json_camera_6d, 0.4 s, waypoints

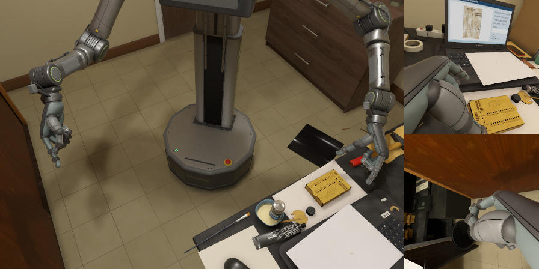R -426 43 1006, 73 68 -3, -66 71 24, 0, tips 39 92 113, 34 127 147, 6 48 76, -12 44 70, -26 44 65. L 535 111 1082, -61 72 34, -49 -68 55, 83, tips 18 13 147, 18 -124 147, 7 -52 89, -12 -48 79, -26 -47 71. Camera 1020, -1 -62 -78
{"right": {"position": [-0.426, 0.043, 1.006], "rotation": [-0.185, 0.161, -0.969, -0.656, 0.714, 0.244], "gripper": 0.000, "thumb": [0.039, 0.092, 0.113], "index": [0.034, 0.127, 0.147], "middle": [0.006, 0.048, 0.076], "ring": [-0.012, 0.044, 0.070], "little": [-0.026, 0.044, 0.065]}, "left": {"position": [0.535, 0.111, 1.082], "rotation": [-0.624, -0.165, -0.764, -0.491, -0.679, 0.547], "gripper": 0.083, "thumb": [0.018, 0.013, 0.147], "index": [0.018, -0.124, 0.147], "middle": [0.007, -0.052, 0.089], "ring": [-0.012, -0.048, 0.079], "little": [-0.026, -0.047, 0.071]}}

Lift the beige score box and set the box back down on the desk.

{"right": {"position": [-0.426, 0.044, 1.006], "rotation": [-0.185, 0.161, -0.969, -0.656, 0.714, 0.244], "gripper": 0.000, "thumb": [0.039, 0.092, 0.113], "index": [0.034, 0.132, 0.144], "middle": [0.006, 0.048, 0.076], "ring": [-0.012, 0.044, 0.070], "little": [-0.026, 0.044, 0.065]}, "left": {"position": [0.510, 0.171, 1.140], "rotation": [-0.617, -0.168, -0.769, -0.491, -0.682, 0.542], "gripper": 0.083, "thumb": [0.018, 0.013, 0.147], "index": [0.019, -0.124, 0.147], "middle": [0.007, -0.052, 0.088], "ring": [-0.012, -0.048, 0.079], "little": [-0.025, -0.047, 0.071]}}
